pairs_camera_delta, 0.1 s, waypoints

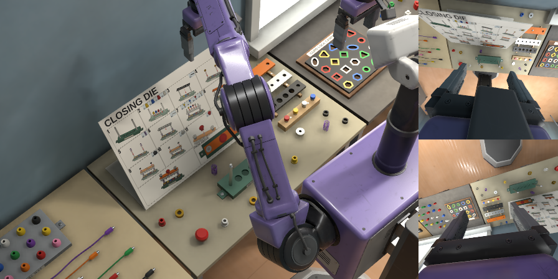R 347 -255 1456, 2 58 81, -78 51 -35, 94. L -8 -229 1468, 2 58 81, 78 -51 35, 94. Base. Camera 1496, -2 -58 -81

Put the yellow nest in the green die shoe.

R: position x=+2 y=+1 z=-2 rotation rx=+0.1 ry=-0.1 rz=+0.1 | L: position x=+1 y=+0 z=-2 rotation rx=+0.1 ry=-0.1 rz=+0.1 | base forward=+30 left=+1 turn_left=+5.2
